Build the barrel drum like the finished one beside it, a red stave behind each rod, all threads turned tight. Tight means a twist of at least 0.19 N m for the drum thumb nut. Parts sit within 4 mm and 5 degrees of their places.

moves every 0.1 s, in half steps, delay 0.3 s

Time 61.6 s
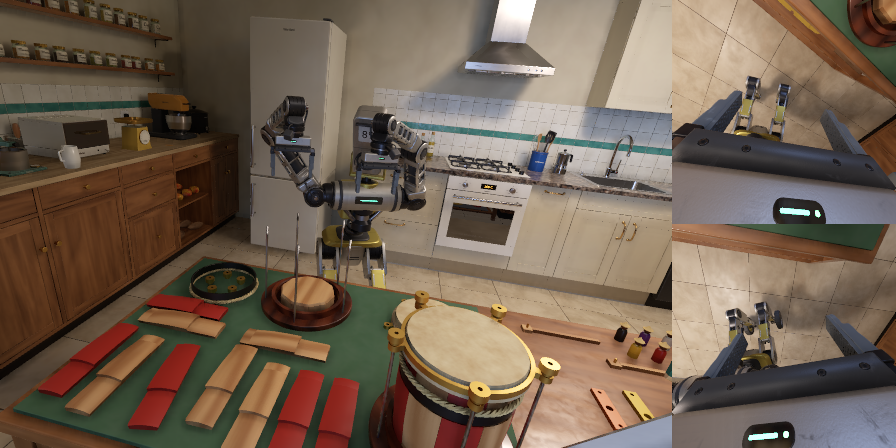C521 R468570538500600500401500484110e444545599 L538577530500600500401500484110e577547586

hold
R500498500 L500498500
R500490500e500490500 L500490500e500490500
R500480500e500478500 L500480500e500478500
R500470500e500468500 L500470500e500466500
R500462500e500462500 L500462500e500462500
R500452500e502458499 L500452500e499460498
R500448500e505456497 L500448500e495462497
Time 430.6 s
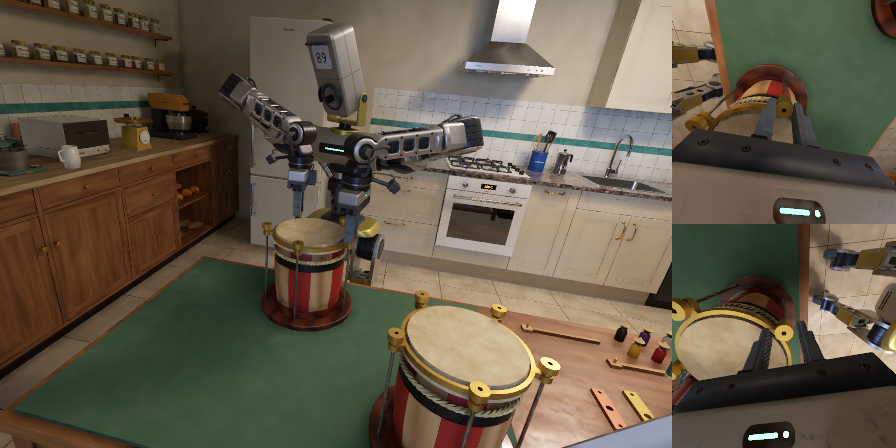C521 R479583486500600500506500600036e426508531 L515584446500600500464500407023e580520475

R499476498500454500500e495498503 L500500500500620500500e503512497
R497480497500464500500 L500500500500620500500
R497484495500472500500 L500500500500620500500e503510497
R497488495500474500500 L500500500500620500500
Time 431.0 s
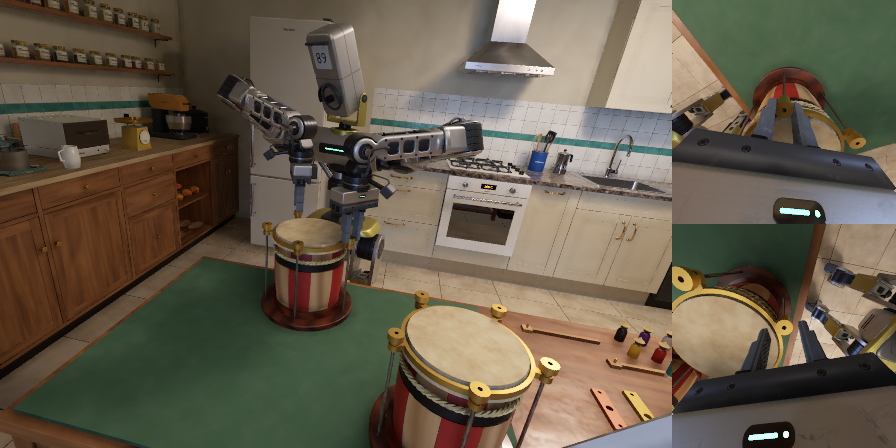C521 R479578486500600500473500596040e425509531 L515584446500600500410500457023e581523474

R496488493500476500500 L500500500500620500500e504508499
R494488492500476500500 L500500500500620500500
R494488490500476500500 L500500500500622500500
R495488488500474500500 L502500501500622500500e502508499
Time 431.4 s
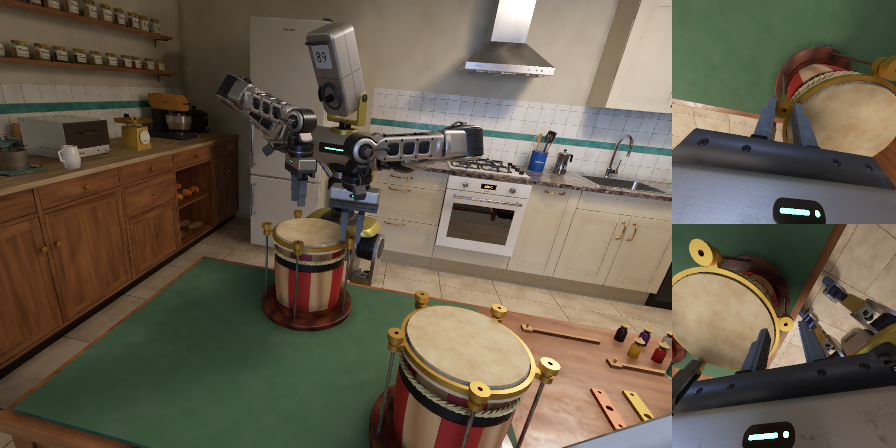C521 R479575485500600500452500588040e424509531 L515584446500600500409500542023e581525474

R493490488500474500500 L502500501500622500500
R491490487500474500500 L501500498500622500500
R492490485500474500500 L500502500500622500500
R492492485500476500500 L500502500498622499500e499506498
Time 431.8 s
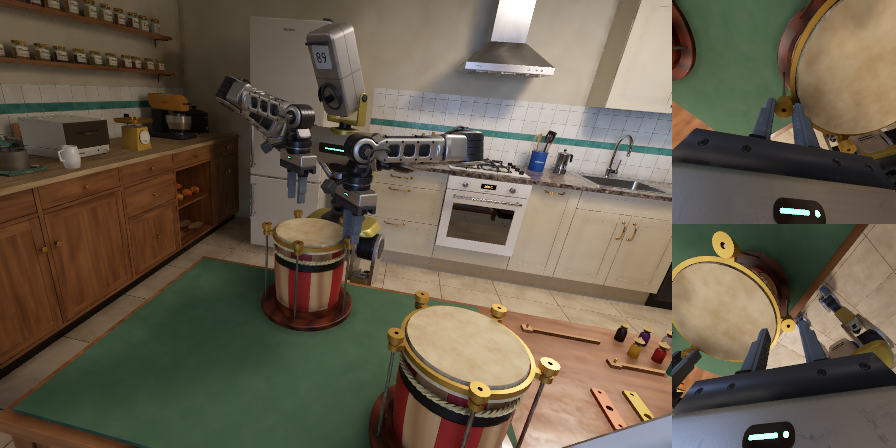C521 R478572483500600500437500578040e424511531 L515584446500600500474500596024e582528473

R492494485500476500500 L500502500500622500500
R490494485500476500500 L500500500500620500500
R490494483500474500500 L500500500498620499500e499508498
R490494483500474500500 L500500500498620499500
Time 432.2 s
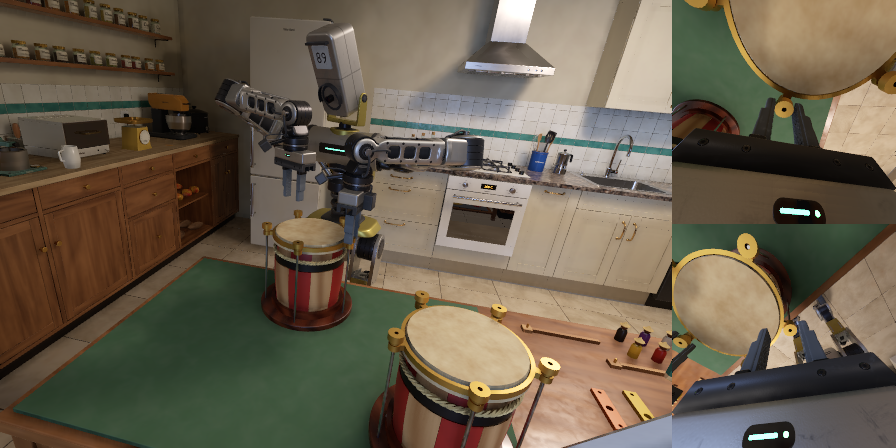C521 R476571480500600500424500565040e423512530 L515584446500600500558500581024e582530473

R488494482499474502500 L500500500500594500500
R488494482499474502500 L500500500500548500500
R490496483500476500500
R490498483500476500500e503504497
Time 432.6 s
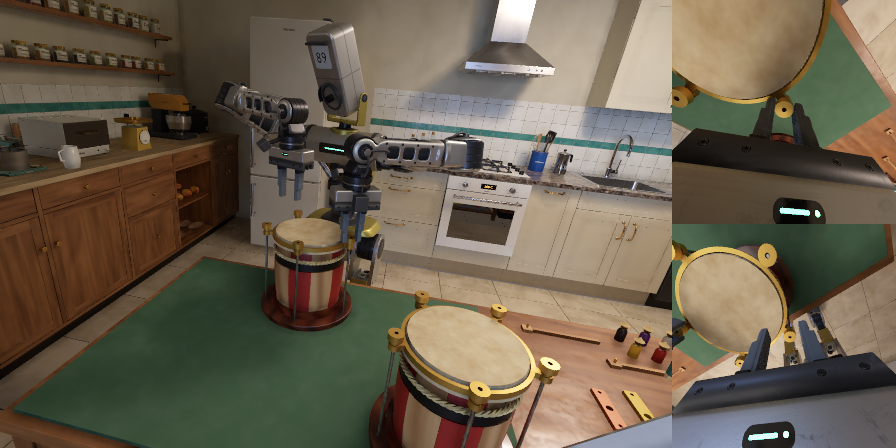C521 R473569476500600500413500549040e424514528 L515584446500600500600500510023e582532472

R489498480500476500500e505502497
R489498480498476499500
R488500482500474500500
R488500482500474500500
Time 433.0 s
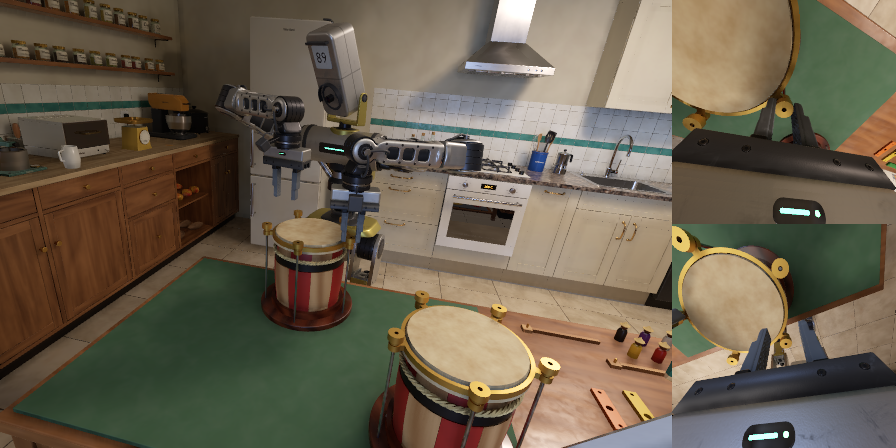C521 R471569473500600500406500534040e424515527 L515584446500600500600500499023e582532472

R491502481500474500500
R490502483500474500500
R490502483500474500500 L502500501500502500500
R490504483500476500500
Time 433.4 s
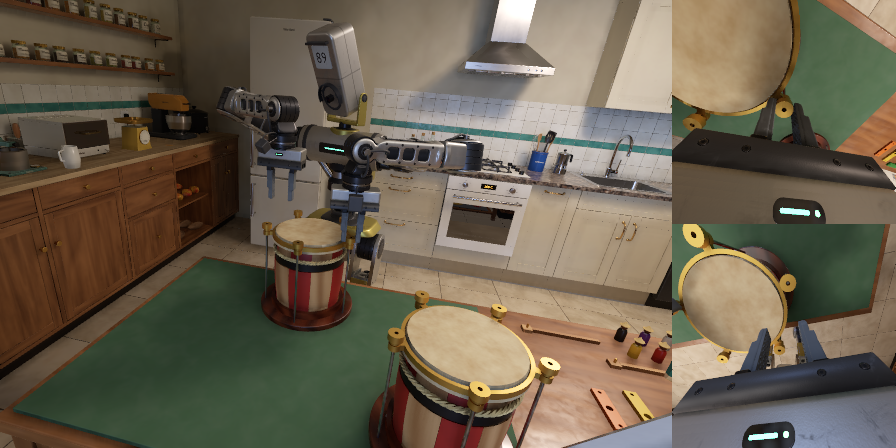C521 R469568468500600500401500513040e426518525 L515584446500600500600500499023e582532472

R490504485500476500497
R492504485498476499497
R492506485498474499500
R492506485499474502500
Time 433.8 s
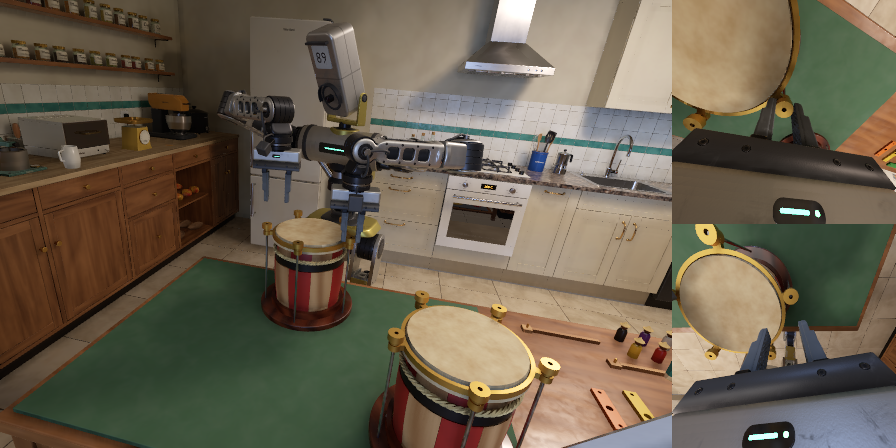C521 R467569464500600501400500495040e427520524 L515584446500600500600500499023e582532472

R493508488499474502500
R493508488500476500500e505504495
R495510488500476500500e505506495
R494508490500476500500e505506495
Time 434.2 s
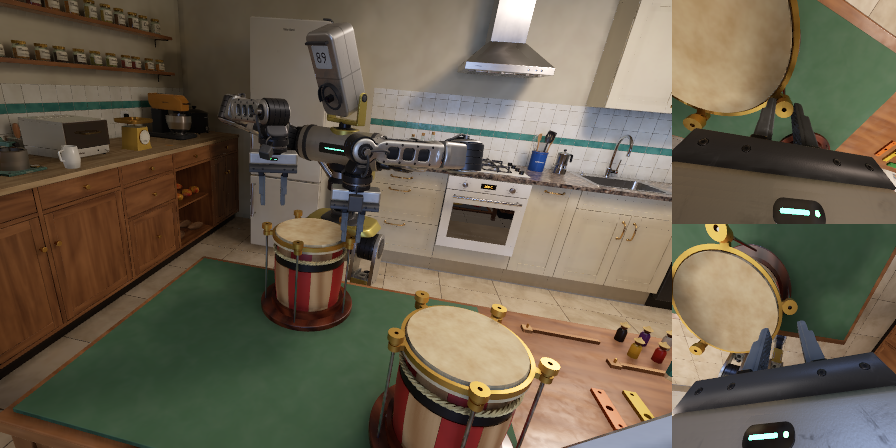C521 R465570461500600500403500476037e427522523 L515584446500600500600500499023e582532472

R496510493500474500500e503506497
R496510493500474500500
R498518493500476500500
R497528495500476500500
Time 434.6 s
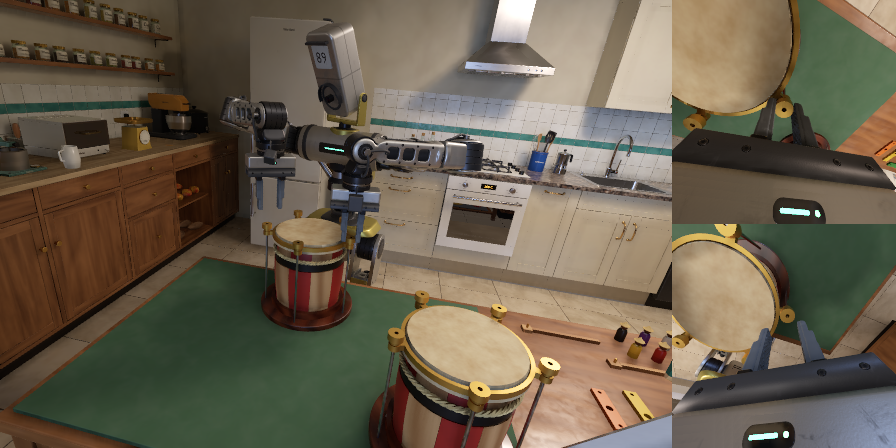C521 R463572459500600500409500458037e428523522 L515584446500600500600500499023e582532472

R499526498500482500500
R498514499
R500502500
hold
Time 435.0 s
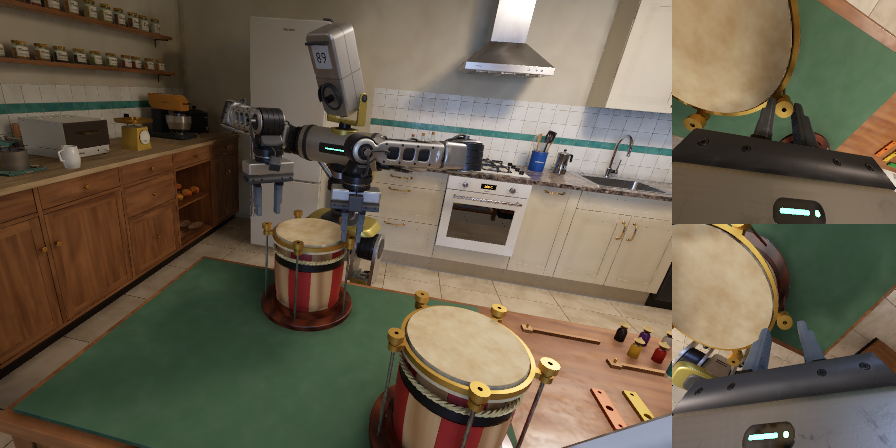C521 R463577458500600500418501442037e428526521 L515584446500600500600500498023e582532472

hold
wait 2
R502500501
hold
hold
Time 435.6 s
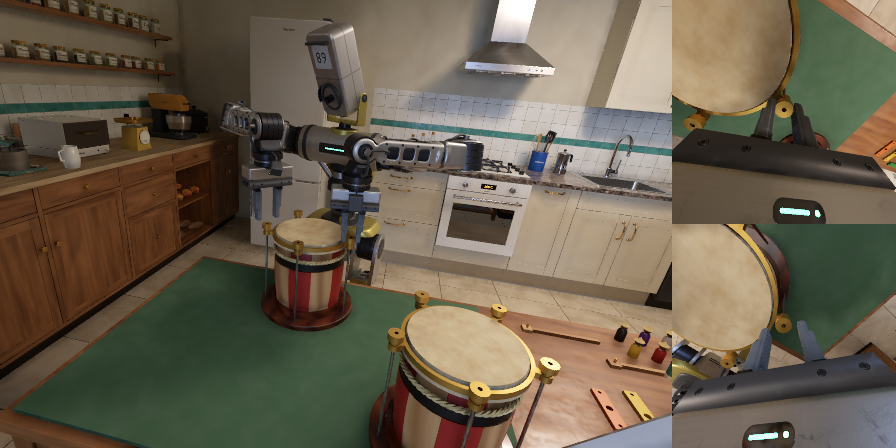C521 R463578458500600500419500441037e428527521 L515584446500600500600500498023e582532472

hold
R502502501500460500500 L502500501500538500500e498498499
R502506501500428500500 L502500501500568500500
R500506500500446500500 L502500501500554500500
R498502499500480500500 L502500501500524500500
hold
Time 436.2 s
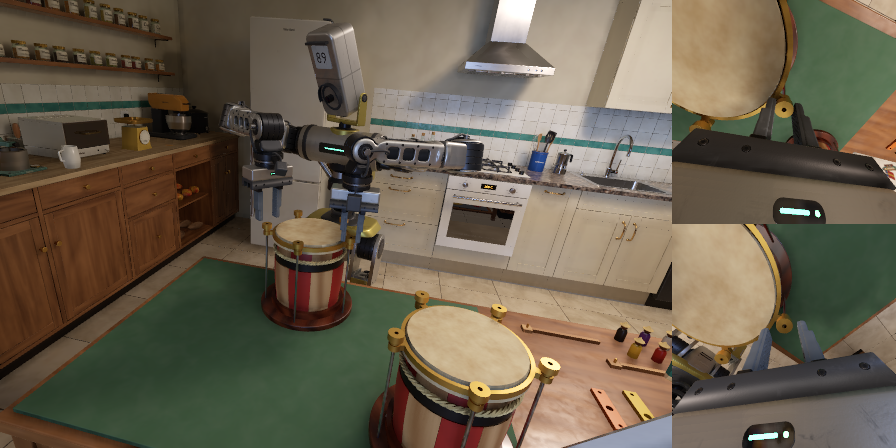C521 R463578458500600500437501422037e428528520 L515584446500600500597500475025e582532472

hold
R502502501498462499500 L502500501501500498512
R502506501498424499500e499504498 L502500501501496498514
R500508500499408502500 L500490500500478500500
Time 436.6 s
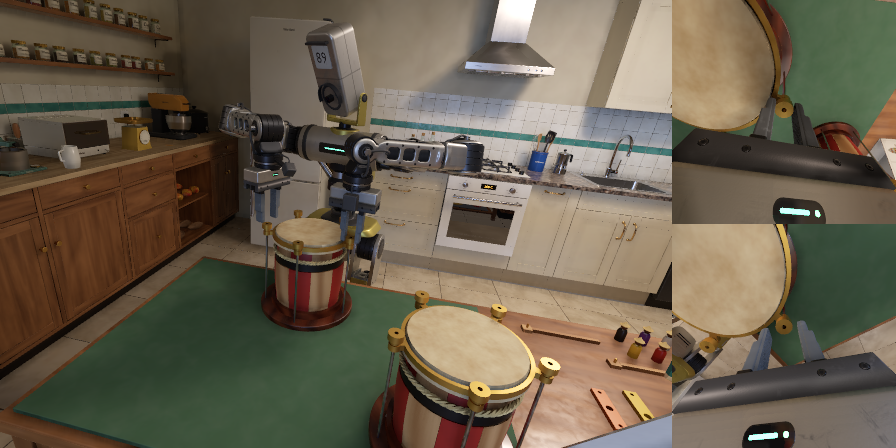C521 R463579458500600500444501417037e428528520 L515584446500600500594500466024e582533472

R500508500499406502500 L500478500500458500500e499482504
R500508500500406500500 L500472500500448500500
R500508500500406500500 L500474500500448500500
R500508500500406500500e498506499 L499480502500458500500
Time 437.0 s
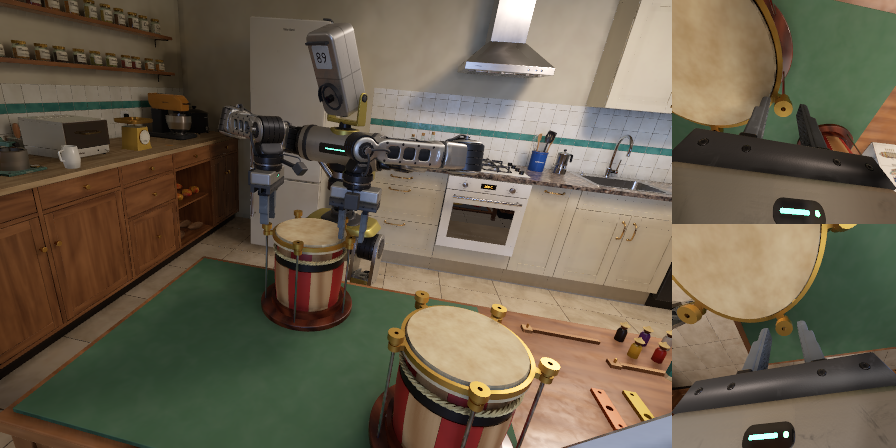C521 R463580458500600500502500400037e427530520 L515582446500600500598500481038e582531472

R500510500500404500500e498504499 L499484504500468500500
R500508500500404500500e498506499 L498486506500472500500
R500508500500406500500e498510499 L498488506500472500500
R500508500500406500500e498510499 L500490508500472500500
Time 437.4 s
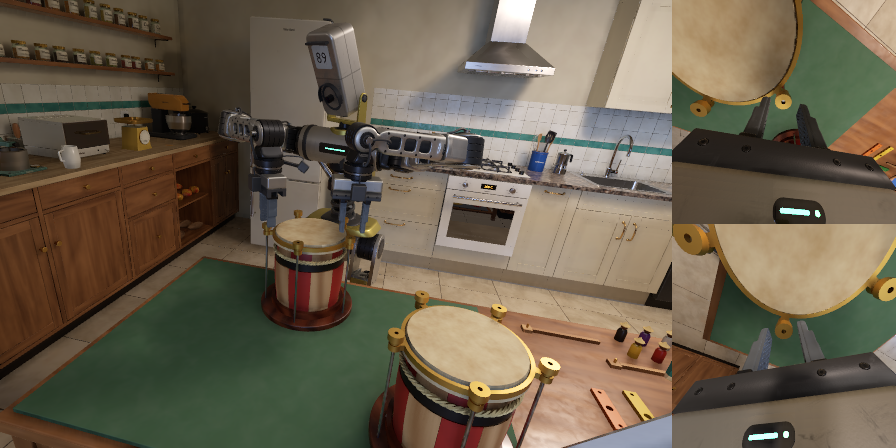C521 R463582458500600500566500425037e427532520 L515577447500600500599500512038e582529473

R502508501500412500463e498510499 L499490510500474500500
R502504501500444500500 L499488510500474500500
R500500500500488500500 L499488510500474500500
R502500499500546500500 L501490513500472500500
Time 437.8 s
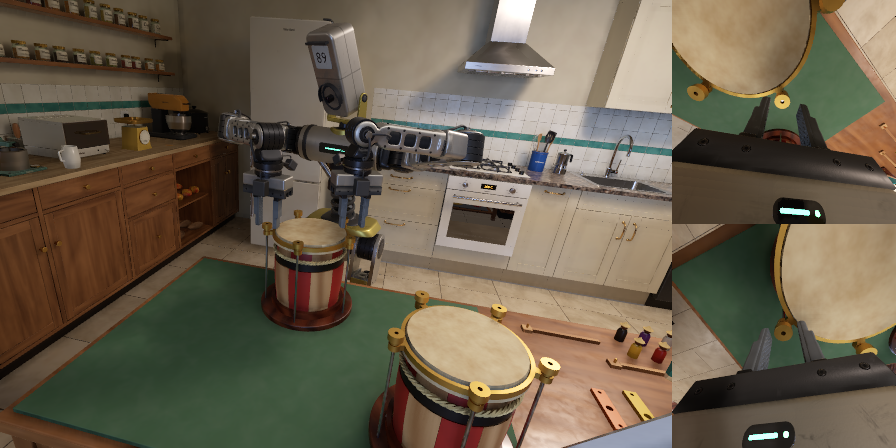C521 R463583458500600500598500482027e426534520 L514575448500600500595500533038e582527473

R502500499500592500500 L500492515500472500500
R502500499498616499500e499492502 L498492514502472501500
R502500499498622499500 L498492514502472501500
R502500499500622500500e501490502 L500492516500472500500
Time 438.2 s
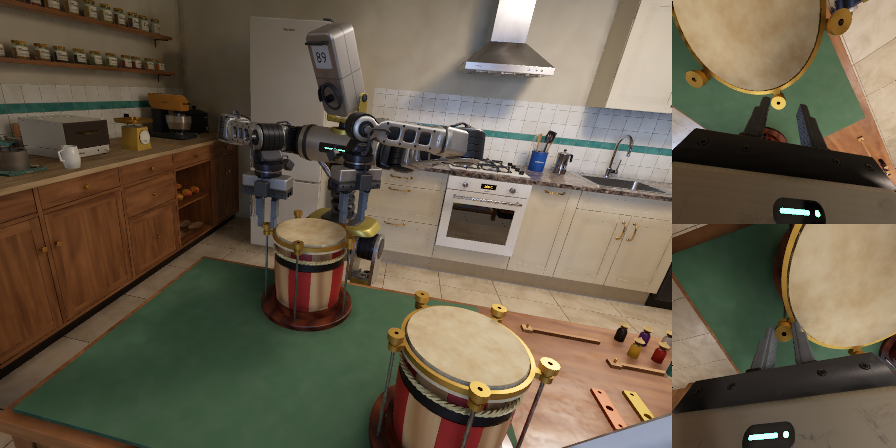C521 R463583458500600500591500459022e426534520 L514572451500600499586500551038e582526474

R502500501501620498500 L500492516500472500500
R502500501500620500500e501490502 L500494516500472500500
R502500501500620500500 L500494516500472500500e503490505
R502500501500620500500 L499494518500472500500e502486507
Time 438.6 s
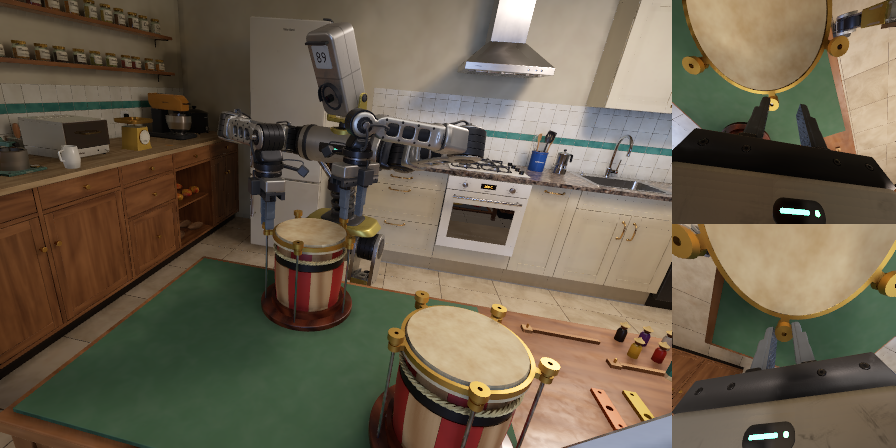C521 R463584458500600500527500404022e426532520 L514571455500600500573500568038e583524474

R502500501501620498500 L499494518500472500500
R502500501501620498500e501490502 L499496520500474500500
R502500501500620500500 L499496520500474500500
R502500501500620500500 L499498518500474500500
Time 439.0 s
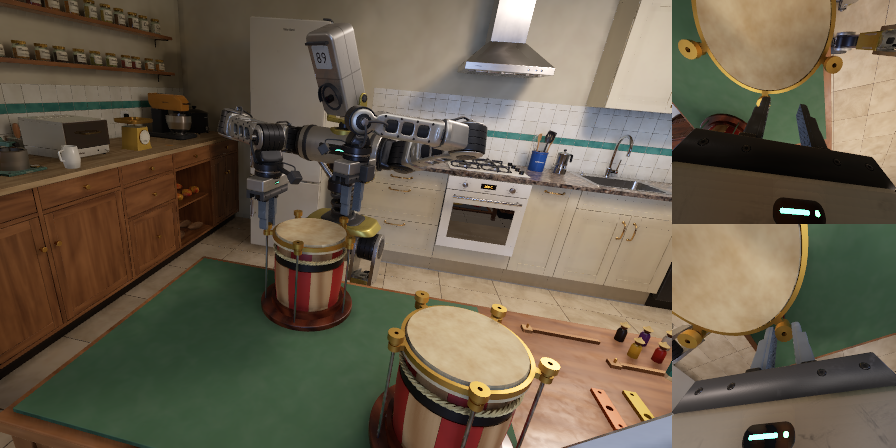C521 R463584458500600500443500418022e427531520 L514570458500600500558500582038e583522475

R502500501500620500500e501490502 L499498518500474500500
R502500501500620500500 L499498518500472500500
R504500501500618500500e503488503 L499498518500472500500
R504500501500618500500 L499500520502472501500
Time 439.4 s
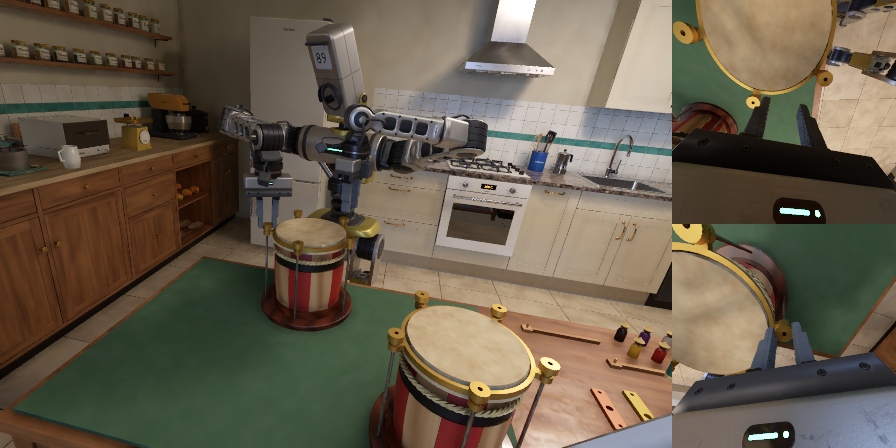C521 R463584458500600500400500492022e427528521 L513569462500600500541500591038e584521476

R504500501500620500500e505484503 L499500520502472501500
R504500501500620500500 L501500519500472500500
R504500501500612500500 L501500519500472500500
R504500501501572498500 L499502518500472500500
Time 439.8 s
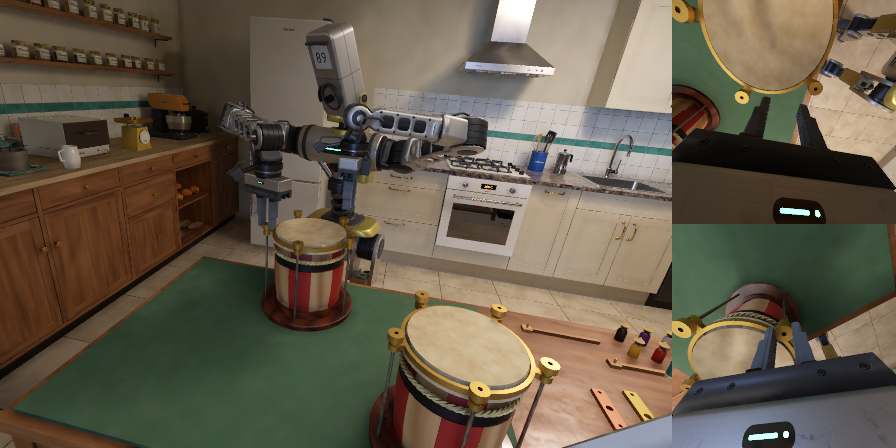C521 R463584458500600500430500571022e428526521 L512569467500600500521500598038e584520477

L499502518500472500500
L499504518500472500500
L500504516500474500500e503490505
L500504515499474502500e503492505
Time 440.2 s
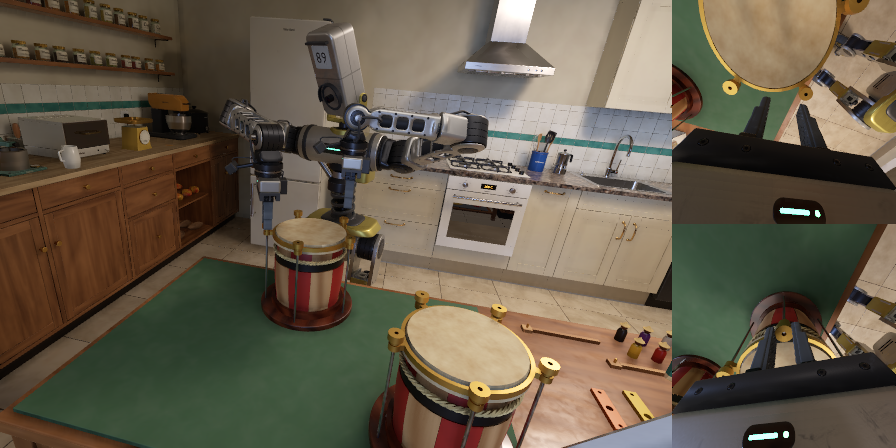C521 R463584458500600500475500597022e429525521 L512569470500600500500500600038e584519477

L500504515500472500500e501492504
R504500501500500500500 L500506515500472500500e499494502
L498508514500474500500e499494502
L501508513500474500500
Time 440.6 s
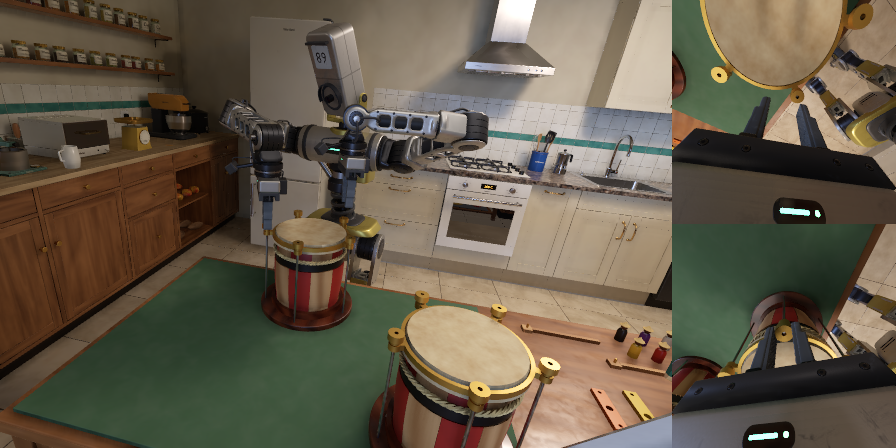C521 R463584458500600500476500597022e429525521 L512570474500600500479500598038e584517478

L501508513500474500500
L499508510502472501500
L499508510502472501500
L500510508500472500500
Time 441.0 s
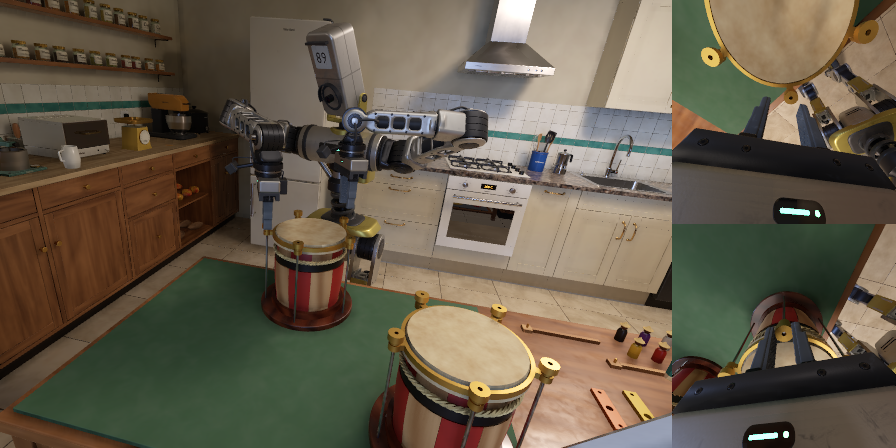C521 R463584458500600500476500597022e429525521 L512572477500600500461501592038e584516478

L500512508500472500500
L500522506500474500500
L501528504500476500500
L501520502500484500500
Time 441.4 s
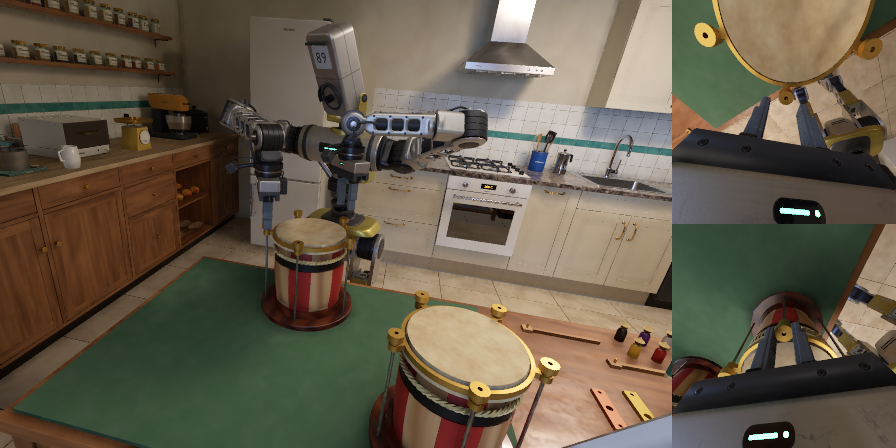C521 R463584458500600500476500597022e429525521 L511574478500600500442500581038e584516478

hold
hold
hold
hold
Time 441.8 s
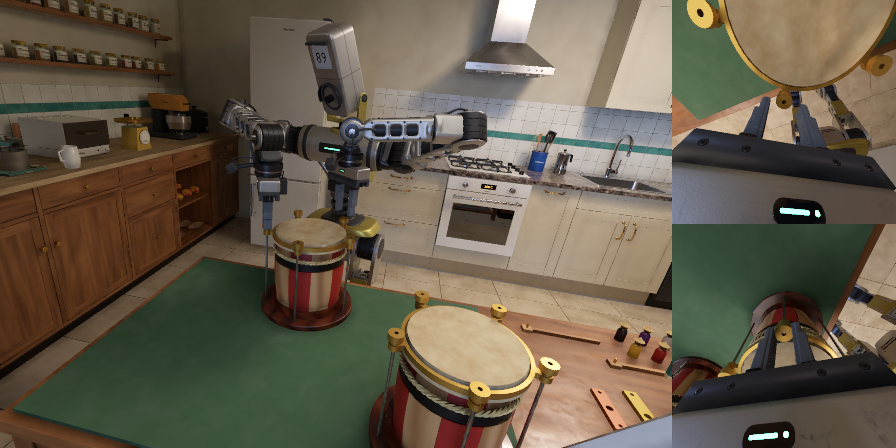C521 R463584458500600500476500597022e429524521 L511578479500600500433500574038e583517478

L500506500500464500500e501490504
L500510500500426500500
L500510500499410502500
L502510501499410502500e498486508
L502510501500410500500e496482507
L500510500500410500500e492484506
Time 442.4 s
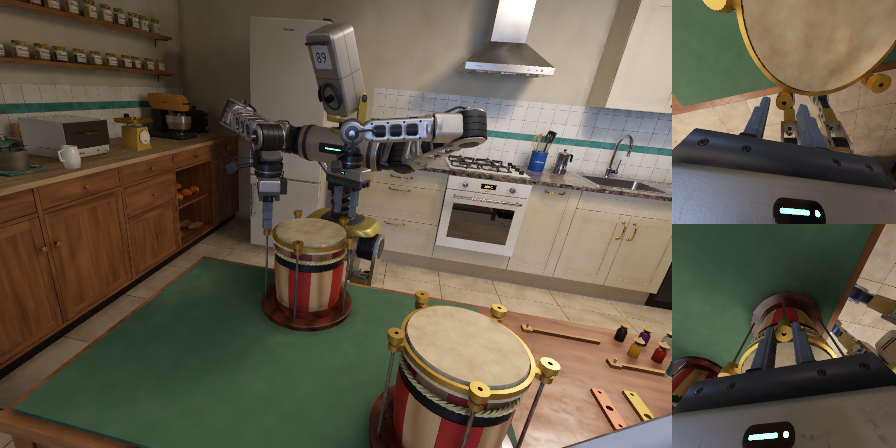C521 R463584458500600500476500597022e429525521 L511579479500600500412500547038e583515479

L500512500500410500500e495488505
L500512500500410500500e494486507
L500510500500410500500
L500510500500416500462
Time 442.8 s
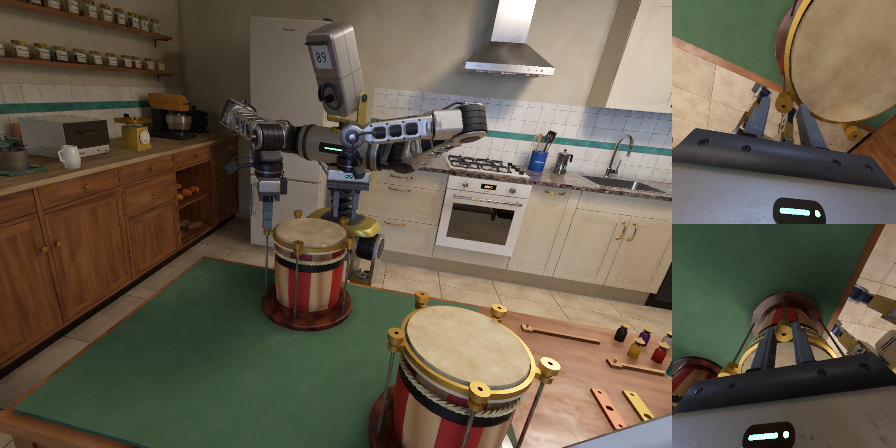C521 R463584458500600500476500597022e429524521 L511581479500600500401500483038e582512480

L502506501500446500500
L500502500
hold
L500502500500508500500
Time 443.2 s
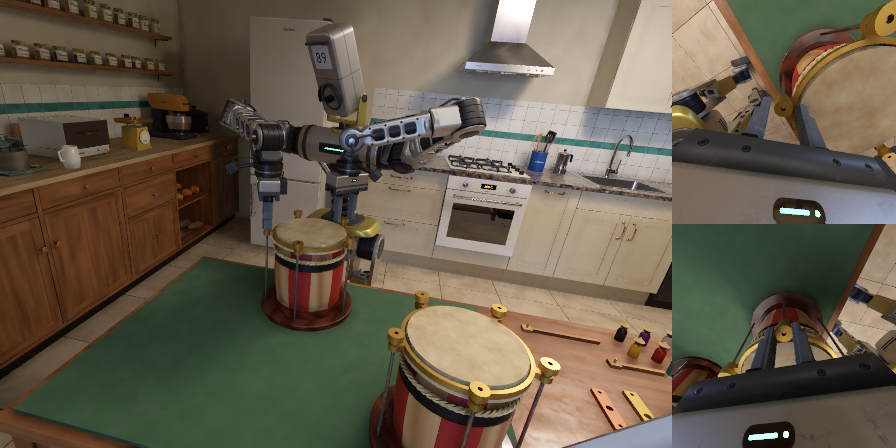C521 R463584458500600500476500597022e429525521 L512584479500600500429500429023e581509481

L500502500500548500500
L500502500500594500500e505516491
L500502500500618500500
L500502500500622500500
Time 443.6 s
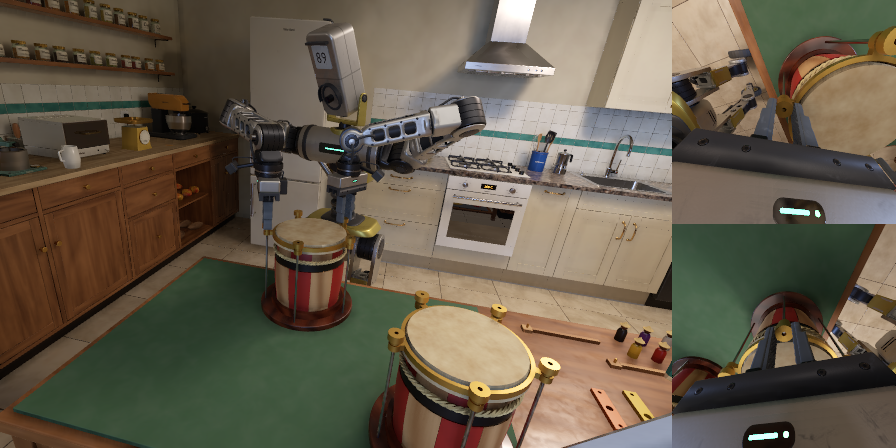C521 R463584458500600500476500597022e429525521 L512584479500600500428500430023e581510480

L500502500500622500500e505520491
L500502500500622500500
L500502500500622500500
L500502500500622500500e505520491
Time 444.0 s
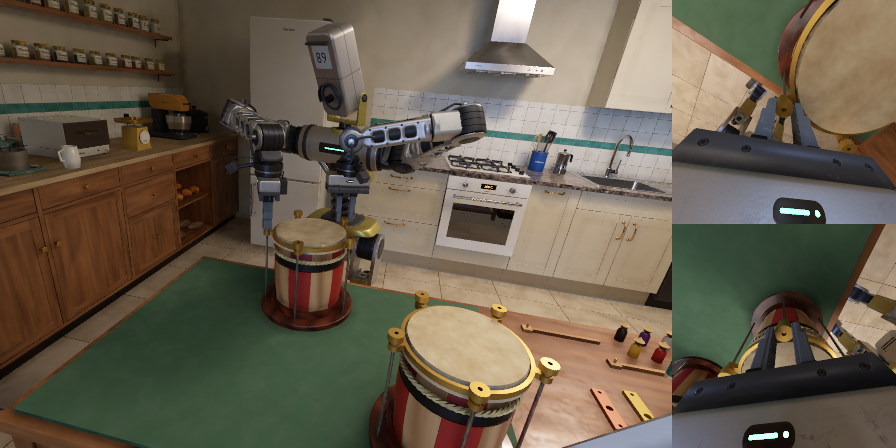C521 R463584458500600500476500597022e429524521 L512584479500600500400500505022e582515478

L500502500500624500500
L500502500500624500500
L502502501500622500500e502518494
L502502501500622500500
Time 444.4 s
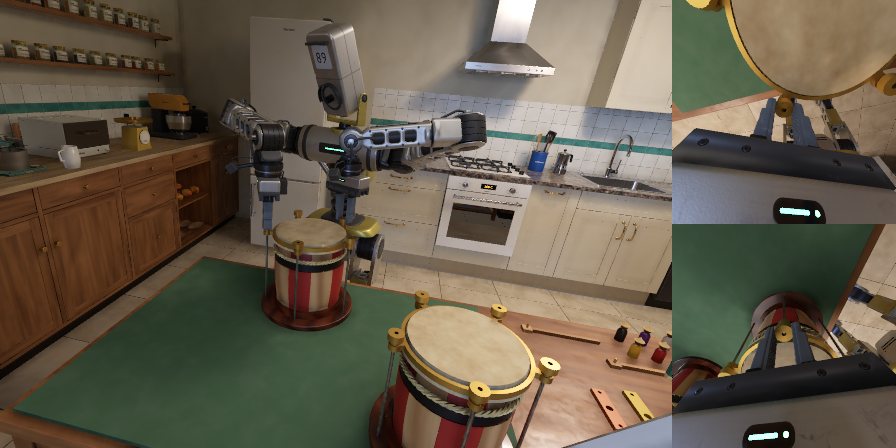C521 R463584458499600500476500597022e429524521 L511584479500600500439500580025e583519477

L502500501500622500500
L500500500500622500500e497512495
L500500500500622500500
L500500500500620500500
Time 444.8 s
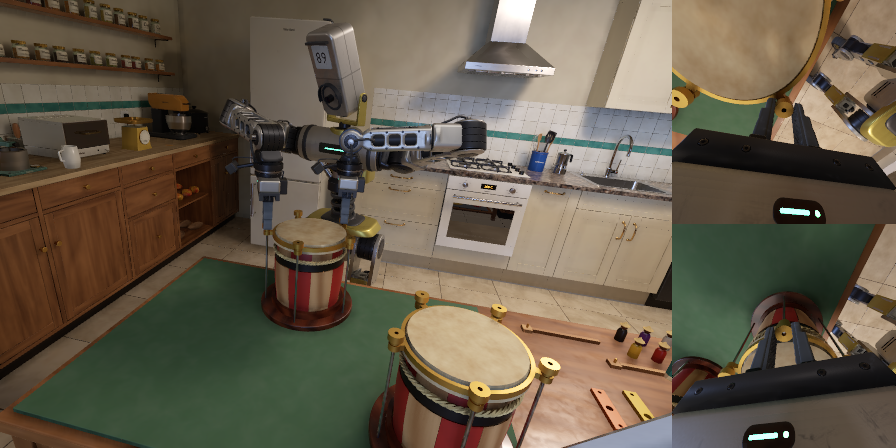C521 R463584458499600500476500597022e429525521 L512584479500600500523500597025e584523475

L501500498500620500500e501512496
L501502498500622500500
L500502500500622500500
L500500500500612500500e501512496
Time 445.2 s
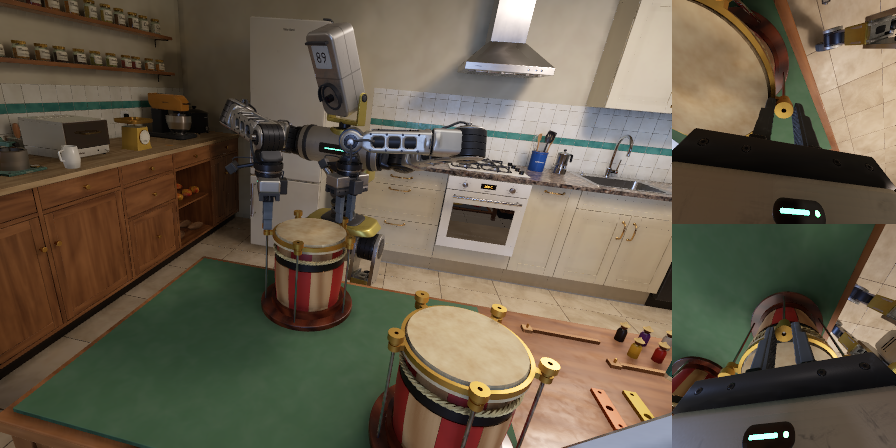C521 R463584458499600500476500597022e429524521 L511584479500600500590500544025e584526474

L500500500500572500500
L500500500500530500500
hold
hold
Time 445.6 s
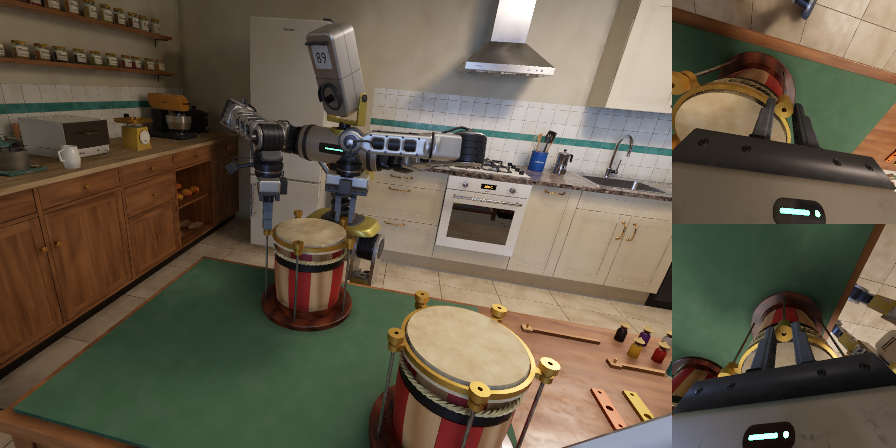C521 R463584458499600500476500597022e429524521 L511584479500600500594500465025e583528473

R504500501501536498500e504490501 L502500501499536502500
R504500501501566498500 L502500501500566500500
R502500501501554498500 L502500501500552500500
hold
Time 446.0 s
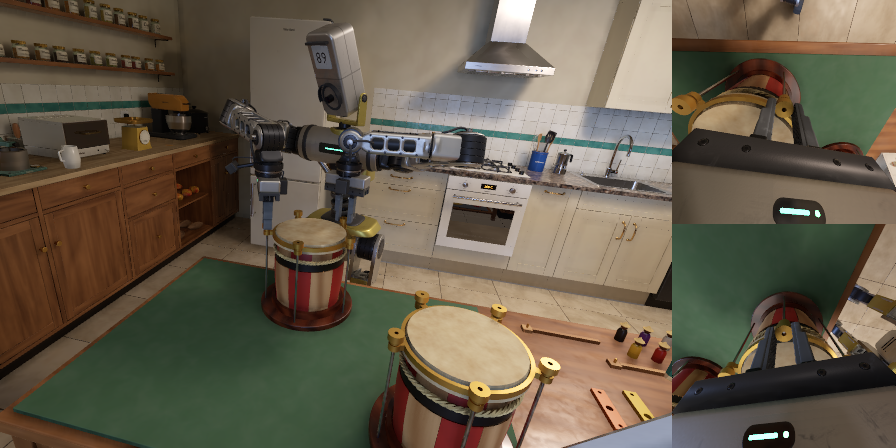C521 R463584458499600500478500598022e429524521 L511584479500600500590500457024e584529473

R500500500500506500500
hold
hold
L502500501500528500500
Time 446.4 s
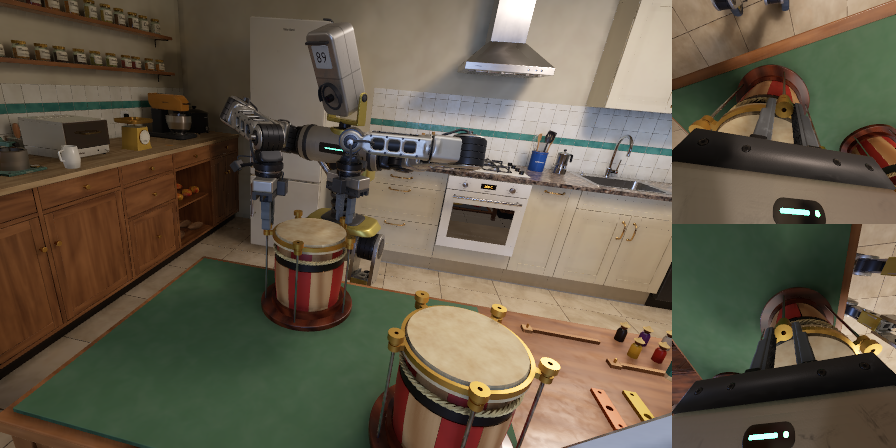C521 R463584458500600500508500600023e429523521 L511584479500600500574500433023e584530473

L502500501500548500500
L500500500500538500500
hold
hold
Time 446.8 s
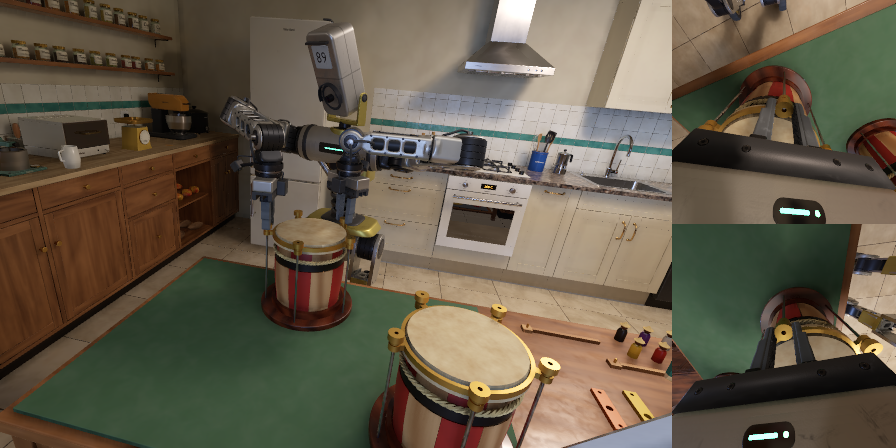C521 R463584458500600500508500600023e429523521 L511584479500600500562500421024e584530473

hold
L500500500498500499512
hold
hold
hold
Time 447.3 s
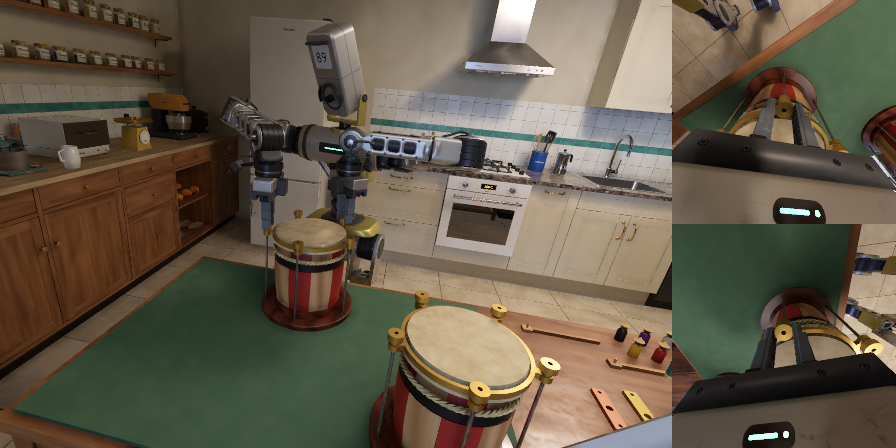C521 R463584458500600500508500600023e429523521 L511584479500600500557500418024e584531473

L500494500500490500500
L500484500500468500500e501484504
L500476500500452500504e500478506
L500474500500446500500e500480506
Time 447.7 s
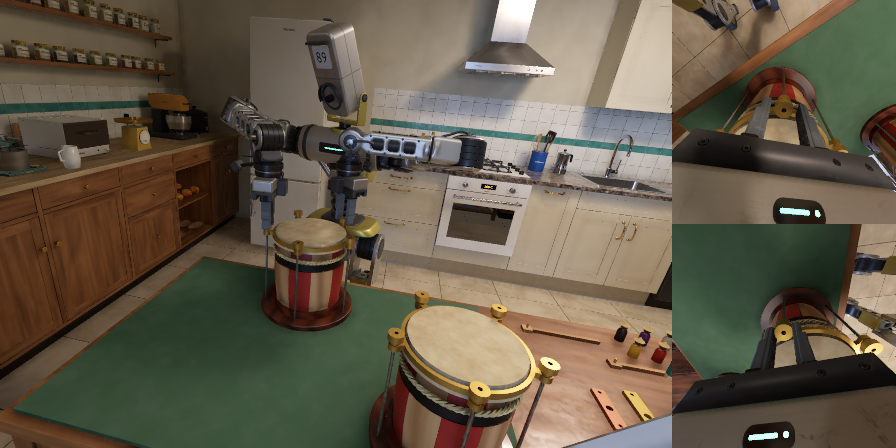C521 R463584458500600500508500600023e429523521 L512584479500600500557500418036e583530473

L501476498502450501500e501486504
L501482496500460500500e501486504
L501488496500468500500
L499490496500472500500
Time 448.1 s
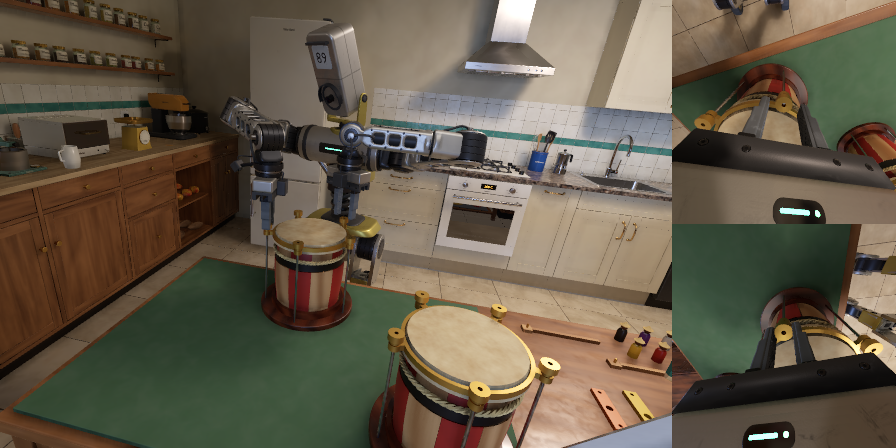C521 R463584458500600500508500600023e429523521 L512579479500600500581500442040e584526474

L500488494500472500500
L500488492500472500500
L500488492500472500500
L501490490500472500500
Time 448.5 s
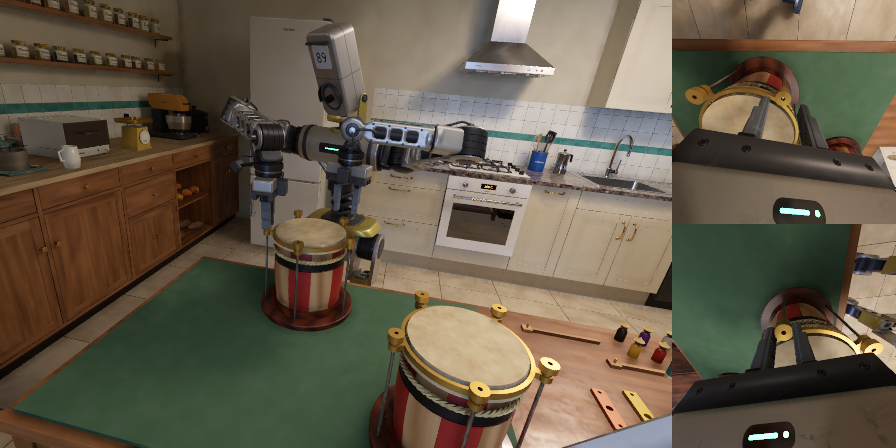C521 R463584458500600500508500600023e429523521 L512576478500600500593500463040e584525475

L501490490500472500500
L501492488500472500500
L501492488500472500500
L501492488500470500500
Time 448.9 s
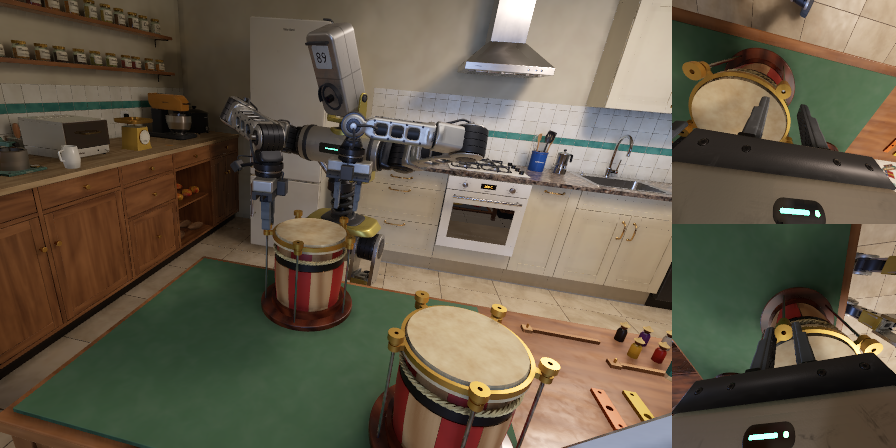C521 R463584458500600500508500600023e429523521 L512574476500600500599500483040e584524475

L502492486500470500500e501490504
L502492486500472500500e501488504
L502492486500472500500
L500494485500472500500
